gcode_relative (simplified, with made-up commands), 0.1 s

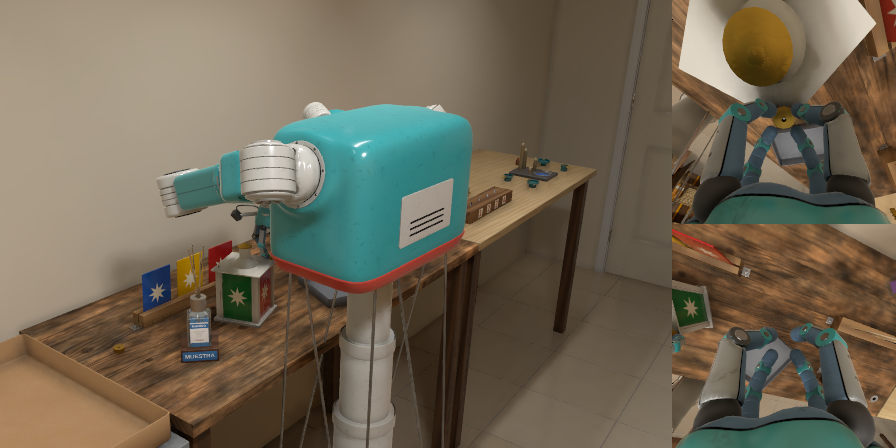R 438 -252 268, 31 2 -95, -36 -92 -14, 24, tips 0 -19 123, 19 0 123, 0 19 123, -19 0 123. L 350 -56 160, 0 -1 -100, 98 19 0, 27, tips 0 20 122, 20 0 123, 0 -20 123, -20 0 122. Base. Camera -800 1154 829, 58 -74 -33, -78 -62 3

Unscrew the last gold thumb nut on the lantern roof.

T1 G91 G1 X0.0 Y0.0 Z0.0 A0.0 B0.0 C0.0 S24.5
T2 G91 G1 X-0.1 Y-0.2 Z0.6 A0.0 B0.1 C-12.9 S29.5
T2 M100 (middle) 0.0 -1.3 0.0
